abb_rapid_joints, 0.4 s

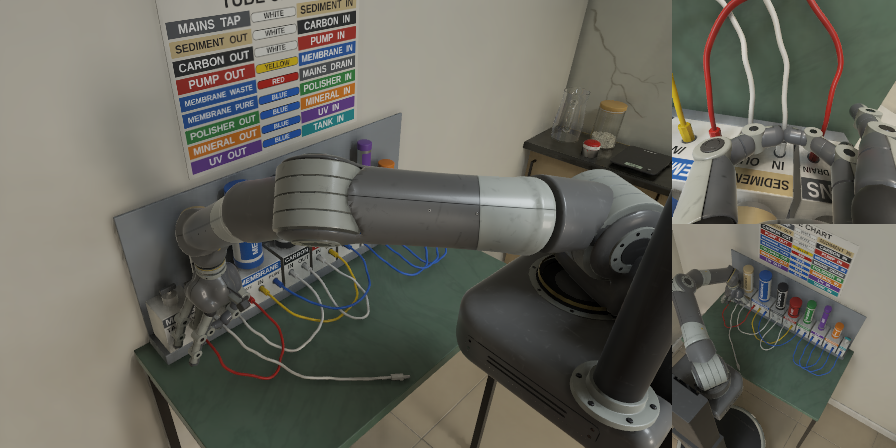R joints -62 77 -50 78 -104 -55 96, 634 328 934, 13 -5 -99, -14 99 -7, 0, tips 0 -12 159, 30 94 177, 0 8 161, -30 94 177. Torso joints 970. Base. Camera -140 623 1715, 65 -53 -55, -63 -78 0
MoveAbsJ [-62.4,76.8,-49.7,78.4,-104.1,-55.4,95.6], vmax, fine, tool0;
g_MoveTo 0.0;
Set_thumb [0.0,-11.8,158.7];
Set_index [30.3,94.4,176.6];
Set_middle [0.0,8.5,161.3];
Set_ring [-30.3,93.7,176.8];
Set_torso [970.0];
Set_base [0.0,0.0,0.0];

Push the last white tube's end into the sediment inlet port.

MoveAbsJ [-62.5,76.7,-49.7,78.6,-104.0,-55.3,95.4], vmax, fine, tool0;
g_MoveTo 4.0;
Set_thumb [0.0,-18.5,157.3];
Set_index [30.3,123.7,158.0];
Set_middle [0.0,16.0,159.4];
Set_ring [-30.3,121.8,159.7];
Set_base [-0.2,0.0,0.0];
